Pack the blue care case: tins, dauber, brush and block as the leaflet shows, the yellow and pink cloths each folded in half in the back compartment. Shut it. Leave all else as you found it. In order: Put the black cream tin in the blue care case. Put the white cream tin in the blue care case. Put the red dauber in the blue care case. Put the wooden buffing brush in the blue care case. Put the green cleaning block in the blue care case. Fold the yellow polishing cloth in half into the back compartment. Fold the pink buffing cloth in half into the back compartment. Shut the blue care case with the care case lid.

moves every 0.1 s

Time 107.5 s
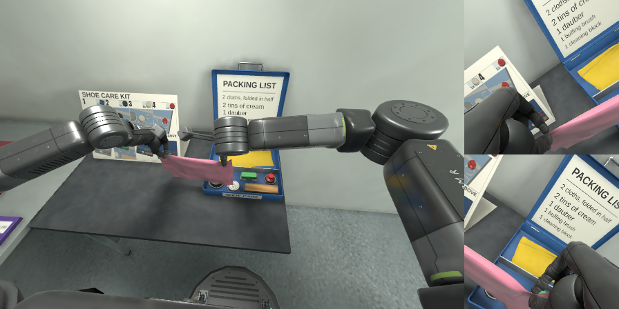C549 R493608339491600500510501599001t514528624i518542622m507545563r490543556l478542551e575554308 L444608344509600499489500401000t516462623i517447624m507455562r490458556l478458551e372567274 E505548

hold
hold
R502499499
hold
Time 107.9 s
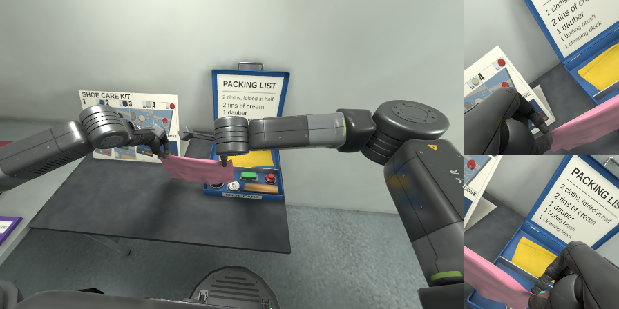C549 R494608339491600500510501599001t514528624i518542622m507545563r490543556l478542551e575554308 L444608344509600499489500401000t516462623i517447624m507455562r490458556l478458551e372567274 E505548

hold
hold
hold
hold
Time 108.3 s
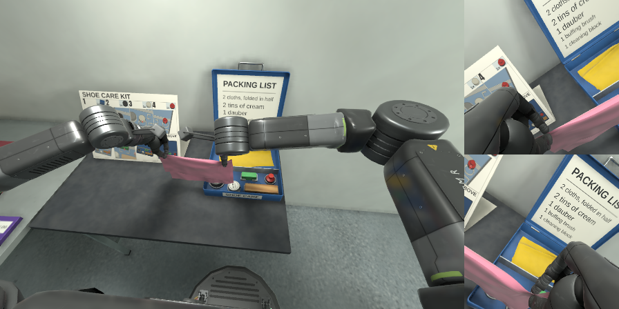C549 R494608339491600500510501599001t514528624i518542622m507545563r490543556l478542551e575554308 L444608344509600499489500401000t516462623i517447624m507455562r490458556l478458551e372567274 E505548

hold
hold
hold
hold
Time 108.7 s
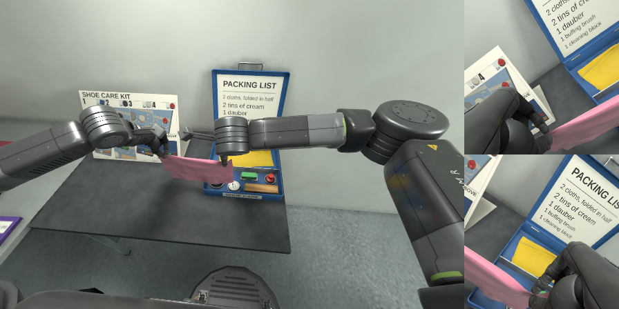C549 R494608339491600500510501599001t514528624i518542622m507545563r490543556l478542551e575554308 L444608344509600499489500401000t516462623i517447624m507455562r490458556l478458551e372567274 E505548

hold
hold
hold
hold
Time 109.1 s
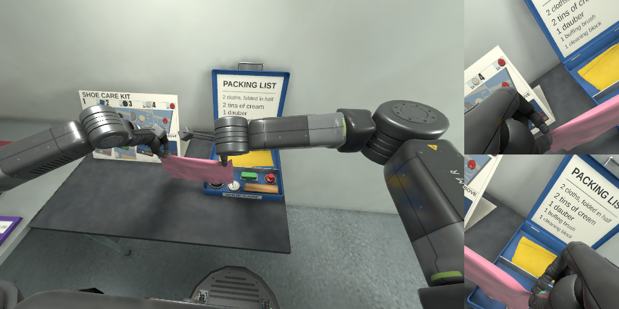C549 R494608339491600500510501599001t514528624i518542622m507545563r490543556l478542551e575554308 L444608344509600499489500401000t516462623i517447624m507455562r490458556l478458551e372567274 E505548

R513498501 L513498501
R527497504 L527498502
R544497507 L543497504
R554497509 L552497506500499501500
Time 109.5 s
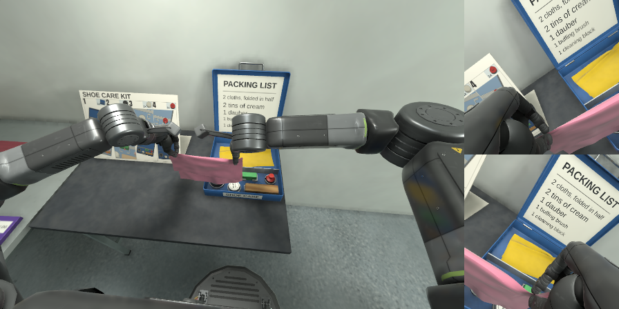C549 R505608341491600500510501599001t514528624i518542622m507545563r490543556l478542551e583553306 L455607346509600499489500401000t516462623i517447624m507455562r490458556l478458551e378570282 E505548

R559497510500499500500 L557496507
R558496510 L558497507
R557497512 L557498507501499500500e545509539
R553499515 L553500510e546506535
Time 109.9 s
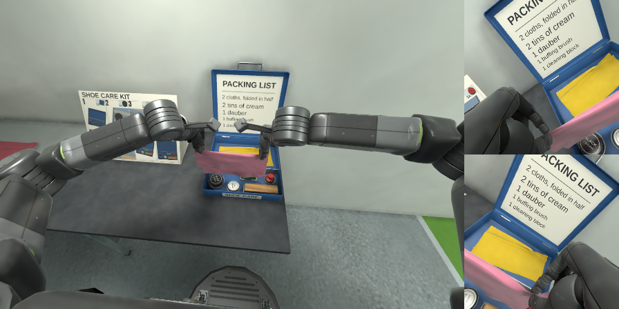C549 R526607346491600500509501600001t514528624i518542622m507545563r490543556l478542551e601552296 L476607349509600499491500400000t516462623i517447624m507455562r490458556l478458551e393576298 E505548

R541505524 L542505519e540505527
R526511532501500500500 L528511529e530506517
R512515536 L513515534
R505517535 L505518533
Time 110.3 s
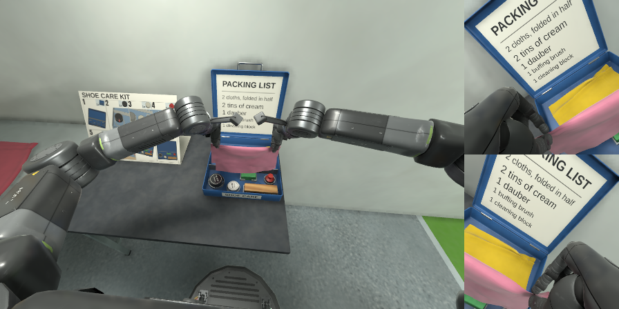C549 R536612358491600501509500600001t514528624i518542622m507545563r490543556l478542551e606554292 L486612360508600499491500400000t516462623i517447624m507455562r490458556l478458551e406578306 E505548

R502518530 L501519529
R502517525 L501518524
R502517521 L501518519
R502518517 L501518515
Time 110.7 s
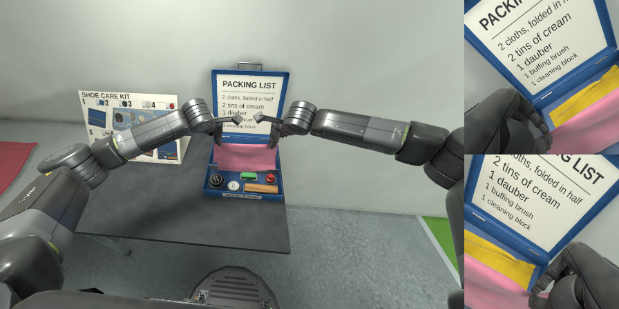C549 R537619368491600501509500600001t514528624i518542622m507545563r490543556l478542551e602558295 L487619369509600499491500400000t516462623i517447624m507455562r490458556l478458551e411580307 E505548

R501518513 L501518512
R500518510 L500518509
R500516504 L500516502
R499515496 L500514496
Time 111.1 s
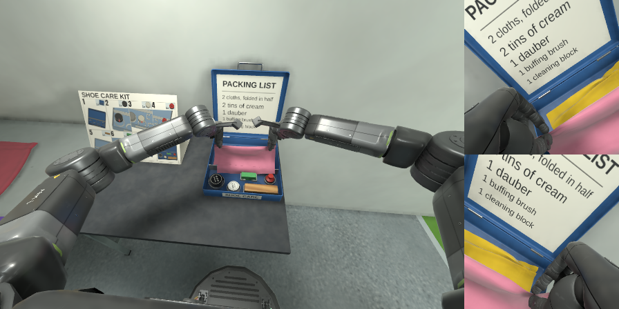C549 R537626371491600501509500600001t514528624i518542622m507545563r490543556l478542551e600562296 L487626372509600499491500400000t516462623i517447624m507455562r490458556l478458551e412583307 E505548

R500512490 L499511490
R499510488 L499510488
hold
L500502496
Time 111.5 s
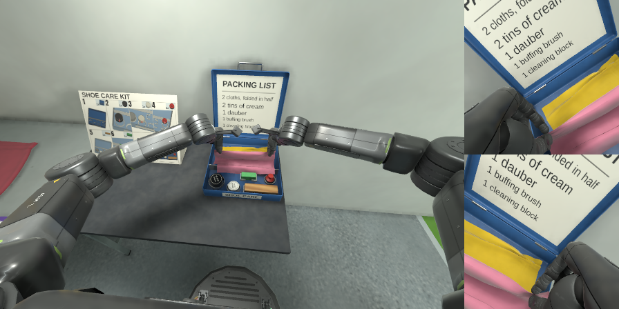C549 R537630368491600501509500600001t514528624i518542622m507545563r490543556l478542551e601564295 L487630369509600500491500400000t516462623i517447624m507455562r490458556l478458551e411586305 E505548

R500499499
hold
hold
L500498499
hold
R499498499
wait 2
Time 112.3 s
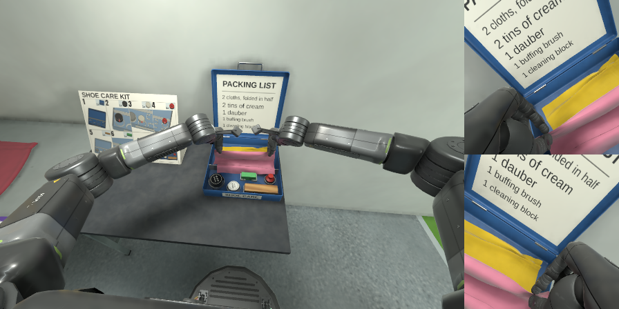C549 R537630368491600501509500600001t514528624i518542622m507545563r490543556l478542551e600564295 L487630369509600499491500400000t516462623i517447624m507455562r490458556l478458551e411586305 E505548

R500489502 L500489502e500492504
R500478504 L500479504
R500470506 L500470506
R500470505 L500470505
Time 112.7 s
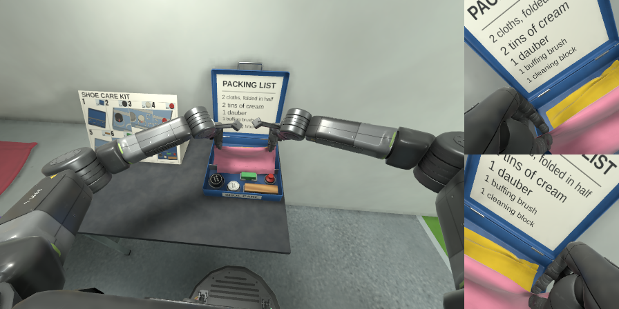C549 R537624370491600501509500600001t514528624i518542622m507545563r490543556l478542551e601561296 L487624371509600499491500400000t516462623i517447624m507455562r490458556l478458551e411582307 E505548

R500469503 L501468503
R500469500 L500469500
R500471498 L500471498
R500475497 L500475497
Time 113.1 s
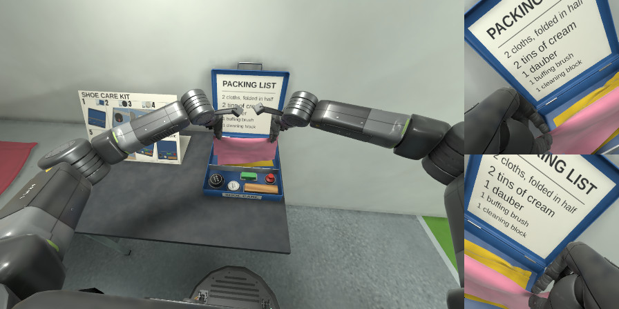C549 R537612371491600501509500600001t514528624i518542622m507545563r490543556l478542551e601556296 L487612372509600500491500400000t516462623i517447624m507455562r490458556l478458551e412578309 E505548

R500484497 L500484497
hold
hold
hold
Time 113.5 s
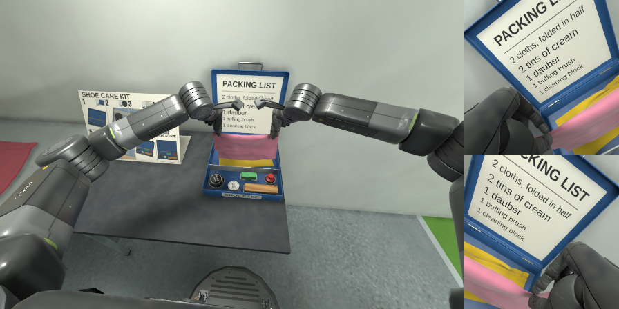C549 R537608370491600501509500600001t514528624i518542622m507545563r490543556l478542551e601554296 L487608371509600499491500400000t516462623i517447624m507455562r490458556l478458551e412576310 E505548

hold
hold
L499500499
hold
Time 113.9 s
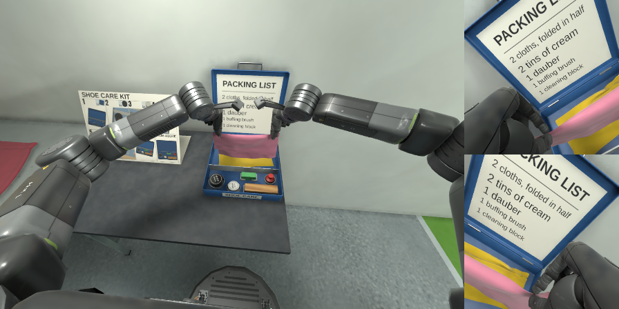C549 R537608370491600501509500600001t514528624i518542622m507545563r490543556l478542551e601554296 L487609371509600499491500400000t516462623i517447624m507455562r490458556l478458551e412576309 E505548

hold
hold
hold
hold
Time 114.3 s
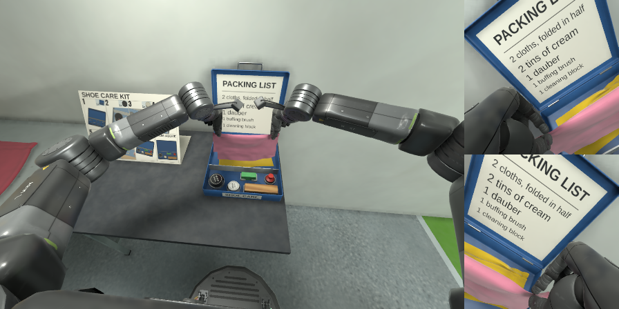C549 R537608370491600501509500600001t514528624i518542622m507545563r490543556l478542551e601554296 L487609371509600499491500400000t516462623i517447624m507455562r490458556l478458551e412576309 E505548

hold
hold
hold
hold
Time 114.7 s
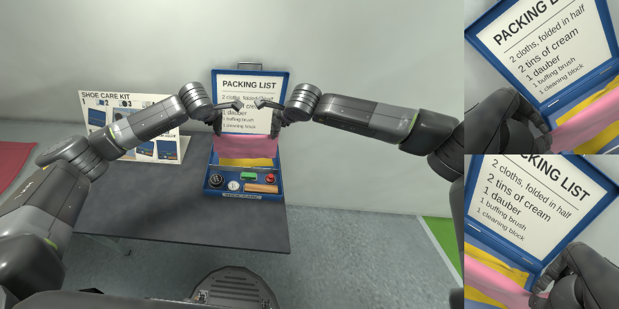C549 R537608370491600501509500600001t514528624i518542622m507545563r490543556l478542551e601554296 L487609371509600499491500400000t516462623i517447624m507455562r490458556l478458551e412576309 E505548

hold
hold
hold
hold
